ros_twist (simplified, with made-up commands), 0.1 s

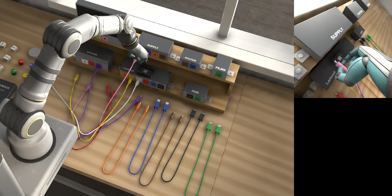R 544 -156 907, 8 31 -95, 2 -95 -31, 1, tips 15 29 90, 16 46 92, 6 37 53. Base. Camera -401 -547 2160, 53 19 -83, 39 -92 4

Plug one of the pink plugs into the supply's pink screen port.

twist: {linear: {x: 0.036, y: 0.000, z: -0.002}, angular: {x: 0.00, y: 0.00, z: 0.00}}
gripper: {position: 0.000}
thumb: {thumb_x: 0.000, thumb_y: 0.000, thumb_z: 0.000}
index: {index_x: 0.000, index_y: 0.000, index_z: 0.000}
middle: {middle_x: 0.000, middle_y: 0.000, middle_z: 0.000}
cmd_vel: {linear: {x: 0.000, y: 0.000}, angular: {z: 0.00}}
